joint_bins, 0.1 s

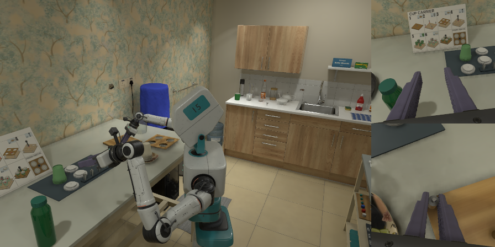R joints 108 69 -97 67 -72 70 -28, 602 -489 1107, 52 24 -82, 43 -90 0, 17. L joints 90 55 -26 99 -99 90 14, 538 293 1400, 83 -38 -41, -42 -91 0, 42. Torso joints 394. Base. Camera 141 1255 1920, 0 -94 -34, -100 0 2

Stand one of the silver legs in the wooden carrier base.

128 128 128 128 128 128 128 75 128 128 128 128 128 128 128 84 128 128 128 128
